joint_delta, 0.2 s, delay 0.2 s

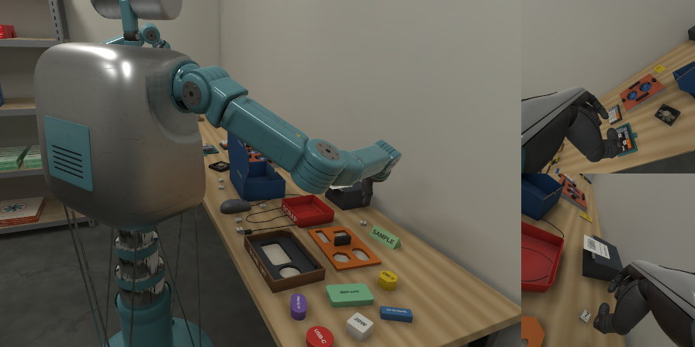R joints 10 63 -3 76 87 -53 -39, 461 -534 880, 3 2 -100, 94 34 4, 14, tips 17 26 106, 17 66 107, 6 43 75. L joints 94 64 -66 105 82 -75 20, 521 299 1163, 3 -1 -100, -94 35 -3, 12, tips 18 -28 106, 17 -66 108, 7 -43 74. Torso joints 342. Base. Camera -544 -761 1358, 79 49 -38, 53 -84 3

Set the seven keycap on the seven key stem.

R501464496441508516430498t500502499i500498500m500501500 Lt500500501i500501500m500500500 B500500500
